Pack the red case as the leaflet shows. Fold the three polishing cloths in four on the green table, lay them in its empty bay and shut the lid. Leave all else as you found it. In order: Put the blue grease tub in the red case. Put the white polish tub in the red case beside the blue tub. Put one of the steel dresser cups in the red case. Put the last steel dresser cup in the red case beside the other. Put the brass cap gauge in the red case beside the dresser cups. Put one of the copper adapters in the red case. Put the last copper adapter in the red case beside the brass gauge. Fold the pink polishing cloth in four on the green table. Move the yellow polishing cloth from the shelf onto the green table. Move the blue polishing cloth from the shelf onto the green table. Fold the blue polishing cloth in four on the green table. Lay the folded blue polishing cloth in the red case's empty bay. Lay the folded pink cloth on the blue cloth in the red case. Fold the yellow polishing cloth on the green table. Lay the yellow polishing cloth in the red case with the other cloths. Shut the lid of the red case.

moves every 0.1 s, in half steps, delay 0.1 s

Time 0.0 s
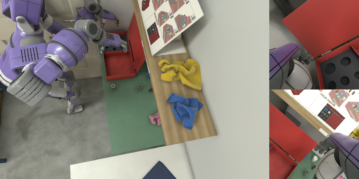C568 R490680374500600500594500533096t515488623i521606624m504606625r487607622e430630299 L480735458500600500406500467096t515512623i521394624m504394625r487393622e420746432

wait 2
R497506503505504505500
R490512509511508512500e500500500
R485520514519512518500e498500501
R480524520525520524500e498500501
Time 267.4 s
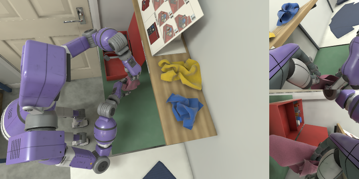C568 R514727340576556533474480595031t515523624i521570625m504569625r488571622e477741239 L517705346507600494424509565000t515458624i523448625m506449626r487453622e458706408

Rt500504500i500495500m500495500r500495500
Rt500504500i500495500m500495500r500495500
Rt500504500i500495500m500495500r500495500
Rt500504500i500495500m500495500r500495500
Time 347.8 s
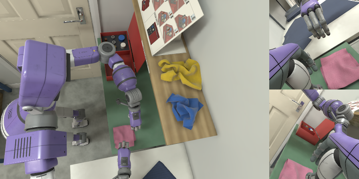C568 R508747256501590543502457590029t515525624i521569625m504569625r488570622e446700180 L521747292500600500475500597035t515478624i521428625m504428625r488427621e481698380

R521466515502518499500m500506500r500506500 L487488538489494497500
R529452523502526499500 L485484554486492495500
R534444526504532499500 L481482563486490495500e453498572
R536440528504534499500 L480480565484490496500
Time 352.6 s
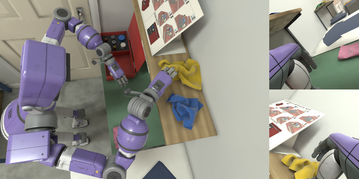C568 R553666331539574554543433561052t515513624i521580625m504580625r488581622e500689234 L501738351524592471441538571046t515484624i521423625m504422625r488422621e417692427

R522518507501482502500
R514518507501490502500
R505514505500496500500
R503510503
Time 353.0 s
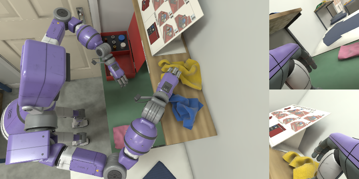C568 R556669332534575558538433564052t515513624i521580625m504580625r487581622e500691235 L501738351524593471441538571046t515484624i521423625m504422625r488422621e417692427

hold
hold
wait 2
R500502500
R500504500
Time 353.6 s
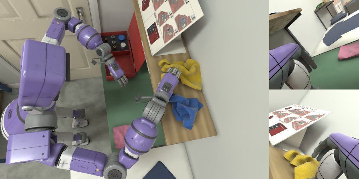C568 R556670332534575558538433564052t515513624i521580625m504580625r487581622e500691236 L501738351524592471441538571046t515484624i521423625m504422625r488422621e417692427

R500506500
R500506500
R500506500
R500506500
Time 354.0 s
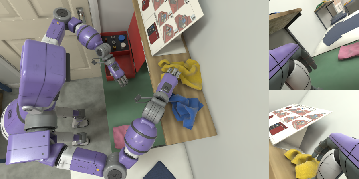C568 R556671332534575557538433564052t515513624i521580625m504580625r487581622e500692235 L501738351524593471441538571046t515484624i521423625m504422625r488422621e417692427

R500506500
R500506500
hold
R500500500
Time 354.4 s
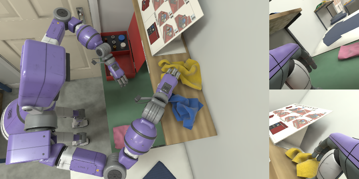C568 R556672332534575557538433564050t515515624i521580625m504580625r487581622e500692235 L501738351524592471441538571046t515484624i521423625m504422625r488422621e417692427

R501498502
Rt500498501
Rt500498501
hold
Rt500498500
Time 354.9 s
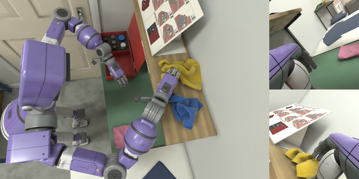C568 R556671332534575557538433564051t515514625i521580625m504580625r487581622e500692235 L501738351524592471441538571046t515484624i521423625m504422625r488422621e417692427

hold
R503500503499500498500
R505500505t500497500
R508500506
R508500508502500499500t500498499
R507500511
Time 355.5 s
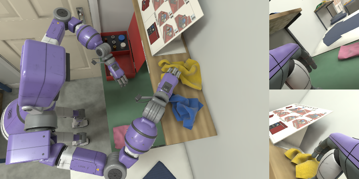C568 R557671333534574557538433564053t515512625i521580625m504580625r487581622e500692237 L501738351524593471441538571046t515484624i521423625m504422625r488422621e417692427

R505500511
R503500512t499500500
R503500512t500501500
R505500511
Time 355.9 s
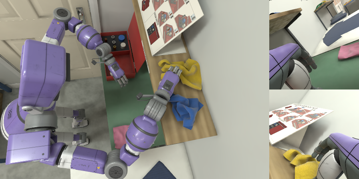C568 R558671336534574558537433564053t515512624i521580625m504580625r487581622e501691239 L501738351524593471441538571046t515484624i521423625m504422625r488422621e417692427

R505500511
R503500512t500501501
R503500510
R504500507
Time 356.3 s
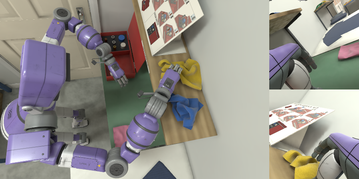C568 R559671338534574558537433564052t515513624i521580625m504580625r487581622e501691241 L501738351524593471441538571046t515484624i521423625m504422625r488422621e417692427

R503500505
hold
hold
Ri500499500m500499500r500499500
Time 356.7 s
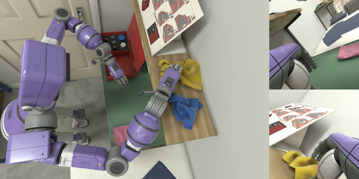C568 R560671339534574558537433564052t515513625i521580625m504580625r488580622e501691242 L501738351524593471441538571046t515484624i521423625m504422625r488422621e417692427

Rt500505500i500495500m500495500r500495500
hold
R498500499t500505500i500495500m500495500r500495500
Rt500505500i500495500m500495500r500495500
Rt500505500i500495500m500495500r500495500
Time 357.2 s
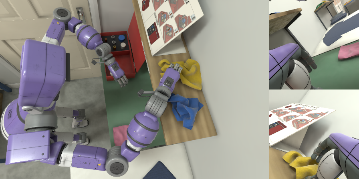C568 R559671339534574558537433564039t515519625i521573625m504573625r488574622e501691242 L501738351524592471441538571046t515484624i521423625m504422625r488422621e417692427

Rt500505500i500495500m500495500r500495500
Rt500506500i500495500m500495500r500495500
Rt500506500i500495500m500495500r500495500
Rt500506499i500495500m500495500r500495500
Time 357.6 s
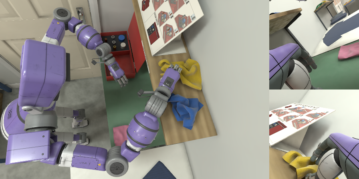C568 R560671339534574558537433564024t515527625i521566625m504566625r488566622e501691242 L501738351524593471441538571046t515484624i521423625m504422625r488422621e417692427

Rt500506499i500495500m500495500r500495500
Rt500505500i500495500m500495500r500495500
Ri500495500m500495500r500495500
Rt500504500i500495500m500495500r500495500
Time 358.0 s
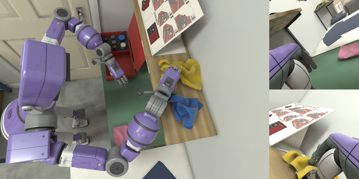C568 R560671339534574558537433564012t515532625i521560626m504560625r488560622e501691242 L501738351524593471441538571046t515484624i521423625m504422625r488422621e417692427

Rt500505500i500494500m500495500r500495500
Rt500505500i500494500m500495500r500495500
Rt500505500i500494500m500495500r500495500
Rt500505500i500494500m500494500r500495500
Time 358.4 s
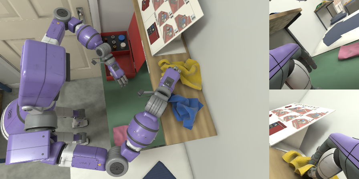C568 R560671339534574558537433564001t515538625i521554626m504554626r487555622e501691242 L501738351524593471441538571046t515484624i521423625m504422625r488422621e417692427

Rt500505500i500494499m500494500r500495500
Rt500507499i500494498m500494499r500494500
Rt500507499i500496499m500498499
Rt502522492i499487495m501494496
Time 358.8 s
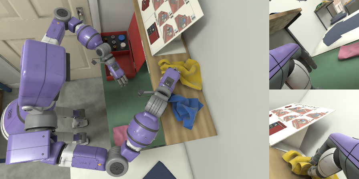C568 R560671339534574558537433564000t515537626i521552626m504551627r487548622e501691242 L501738351524593471441538571046t515484624i521423625m504422625r488422621e417692427

Rt504536483i497478490m501489494
Rt505543475i496473486m501486492
Rt505543475m501485492
R500502500
Ri496473486
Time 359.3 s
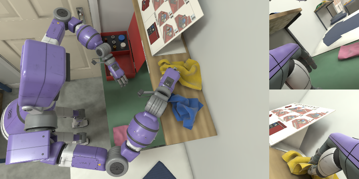C568 R560671339534574558537433564000t515539625i522552626m504552627r487547622e501691242 L501738351524592471441538571046t515484624i521423625m504422625r488422621e417692427

R499504498
R497504497
hold
R498502499
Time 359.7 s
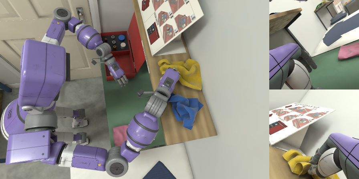C568 R559672339534574558538433564000t514540625i522551626m504552627r487547622e501692241 L501738351524592471441538571046t515484624i521423625m504422625r488422621e417692427

R498504499
hold
R499502496
R499502496
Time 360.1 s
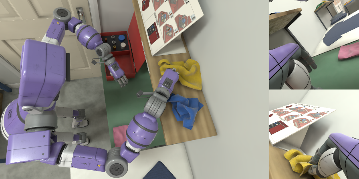C568 R559673338534574558537433564000t514540625i522551626m504552627r487547622e501692240 L501738351524592471441538571046t515484624i521423625m504422625r488422621e417692427

R498504499
R498504499
hold
R498502499
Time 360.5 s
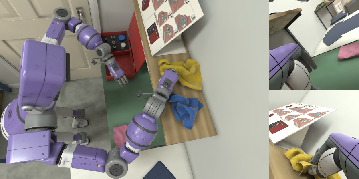C568 R558673338534574558538433564000t514540625i522551626m504552627r487547622e501693240 L501738351524592471441538571046t515484624i521423625m504422625r488422621e417692427

R498504499
R498504499
R498504499
R499504496
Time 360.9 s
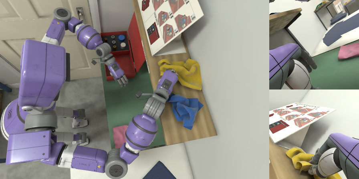C568 R558674337534574558537433564000t514540625i522551626m504552627r487547622e501693239 L501738351524592471441538571046t515484624i521423625m504422625r488422621e417692427

hold
R498502499
R498502499498498501500
hold
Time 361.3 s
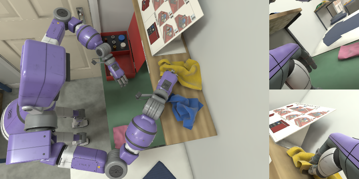C568 R557675337534574558537433564000t514540625i522551626m504552627r487547622e500694239 L501738351524592471441538571046t515484624i521423625m504422625r488422621e417692427

R500500500500500500500
R500502500
hold
hold
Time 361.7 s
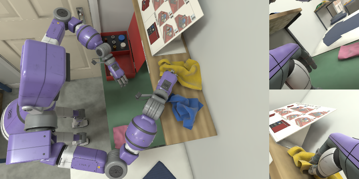C568 R557675337534574558537433564000t514540625i522551626m504552627r487547622e500694239 L501738351524593471441538571046t515484624i521423625m504422625r488422621e417692427

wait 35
R493494498
R486484495500502500500
R477472491
R470464489500502500500
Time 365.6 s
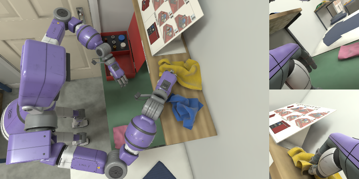C568 R555672336534574557538433564000t514540625i522551626m504552627r487547622e500693237 L501738351524592471441538571046t515484624i521423625m504422625r488422621e417692427

R463460487500504500500
R462462487
R457466486499504504500
R453474485498502507500
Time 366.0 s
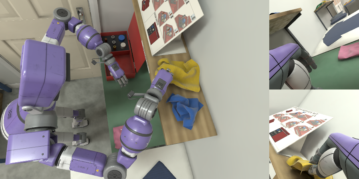C568 R548664333536574557540433563000t514540625i522551626m504552627r487547622e500689234 L501738351524592471441538571046t515484624i521423625m504422625r488422621e417692427

R448484484498502509500
R446492483499502513500e494484477
R444494484499502513500
R446494485497502513500
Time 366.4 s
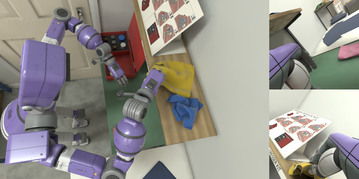C568 R536661330531577556546437562000t514540625i522551626m504552627r487547622e498686229 L501738351524592471441538571046t515484624i521423625m504422625r488422621e417692427

R446496485497502513500
R448498484498502515500
R452508483498502517500
R456518482499504521500
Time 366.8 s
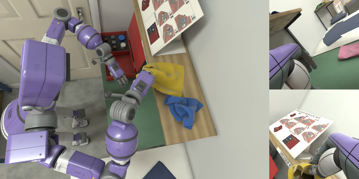C568 R524661327524581554553443562000t514541625i522551626m504552627r487547622e497684226 L501738351524592471441538571046t515484624i521423625m504422625r488422621e417692427

R462530481498504525500
R466536480499506527500
R466538480499506527500
R468540479498506525500
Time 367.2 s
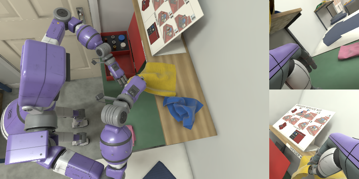C568 R516668323511584553566454559000t514541625i522551626m504552627r487547622e496686222 L501738351524592471441538571046t515484624i521423625m504422625r488422621e417692427

R474540480498506525500
R483540482499508527500
R493540481499510527500
R503542481498512525500
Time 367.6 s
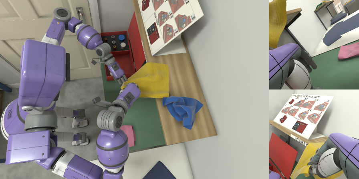C568 R510676318498585553576467556000t513541624i522551626m504552627r487547622e494690218 L501738351524592471441538571046t515484624i521423625m504422625r488422621e417692427

R510544481500514523500e486512479
R512544482500514523500e486514479
R512540482500514523500
R512538482499512521500
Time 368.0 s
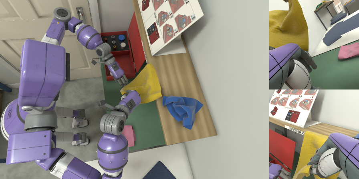C568 R511686314488583554586482547000t513542624i522551626m504552627r487547622e491694214 L501738351524592471441538571046t515484624i521423625m504422625r488422621e417692427

R509528487500510515500
R504518493501506510500
R501508498
R502502499501502502500
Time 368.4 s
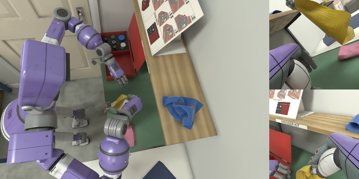C568 R513691312483582555590491542000t513542624i522551626m504552627r487547622e489696212 L501738351524592471441538571046t515484624i521423625m504422625r488422621e417692427

hold
hold
hold
hold
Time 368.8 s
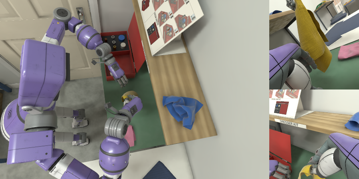C568 R513691312483582555591491541000t513542624i522551626m504552627r487547622e489696212 L501738351524592471441538571046t515484624i521423625m504422625r488422621e417692427

hold
hold
hold
hold
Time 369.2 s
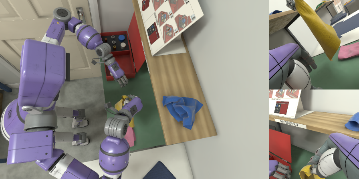C568 R513691312483582555591491541000t513542624i522551626m504552627r487547622e489696212 L501738351524593471441538571046t515484624i521423625m504422625r488422621e417692427

hold
hold
hold
hold
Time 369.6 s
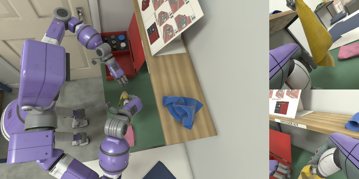C568 R513691312483582555591491541000t513542624i522551626m504552627r487547622e489696212 L501738351524592471441538571046t515484624i521423625m504422625r488422621e417692427

hold
hold
hold
hold
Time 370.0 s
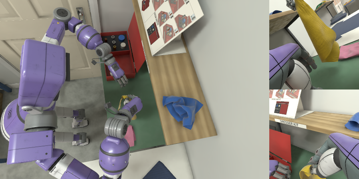C568 R513691312483582555591491541000t513542624i522551626m504552627r487547622e489696212 L501738351524592471441538571046t515484624i521423625m504422625r488422621e417692427

hold
hold
hold
hold
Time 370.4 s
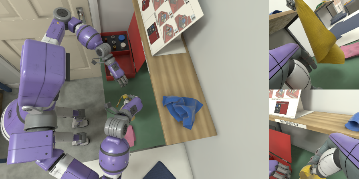C568 R513691312483582555591491541000t513542624i522551626m504552627r487547622e489696212 L501738351524593471441538571046t515484624i521423625m504422625r488422621e417692427

hold
hold
hold
hold
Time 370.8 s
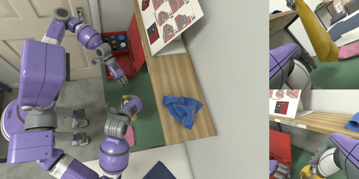C568 R513691312483582555591491541000t513542624i522551626m504552627r487547622e489696212 L501738351524592471441538571046t515484624i521423625m504422625r488422621e417692427

hold
hold
hold
hold
